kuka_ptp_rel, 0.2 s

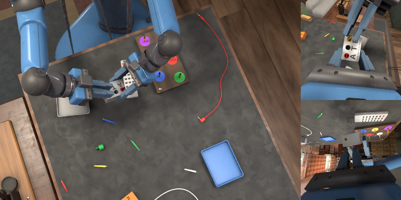R joints -22 11 107 52 -99 -73, 409 125 188, -16 77 -62, -93 -32 -17, 15. L joints 17 -23 132 49 -85 113, 386 150 143, 52 -63 -57, -80 -59 -7, 50. Torso joints 686. Base. Camera 668 289 1293, -22 -3 -98, -14 99 0

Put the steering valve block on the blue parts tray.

R: PTP_REL {A1 2.30, A2 0.25, A3 3.01, A4 1.90, A5 -3.44, A6 1.23}
L: PTP_REL {A1 0.93, A2 0.87, A3 -0.46, A4 0.13, A5 -1.34, A6 -0.37}
L: GRIP(39.8)
